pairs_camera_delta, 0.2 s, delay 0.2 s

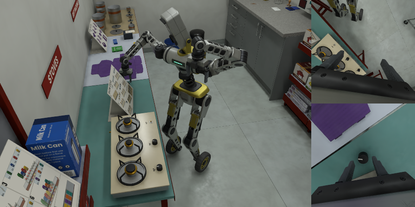R -256 -205 2323, 7 79 61, 98 7 -20, 52. L 238 -152 1474, 6 79 61, 74 37 -56, 110. Base. Camera 1285, -6 -79 -61

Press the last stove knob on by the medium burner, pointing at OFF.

R: position x=+2 y=+23 z=+17 rotation rx=+0.0 ry=+0.0 rz=+0.0 | base forward=+0 left=+0 turn_left=+0.0
